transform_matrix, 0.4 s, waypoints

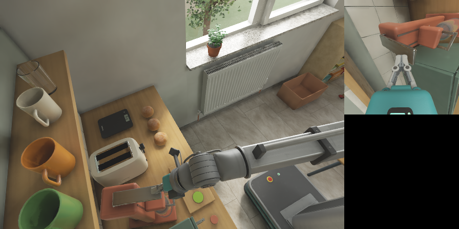R 292 909 1332, 22 71 -66, -20 -63 -75, 0. Camera 140 868 1921, 54 -18 -82, -43 -90 -8
matrix: 0.953 -0.203 0.224 0.292 -0.302 -0.631 0.715 0.909 -0.004 -0.749 -0.663 1.332; gripper: 0.000

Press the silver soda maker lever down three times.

matrix: 0.953 -0.229 0.198 0.293 -0.303 -0.708 0.638 0.911 -0.006 -0.668 -0.744 1.316
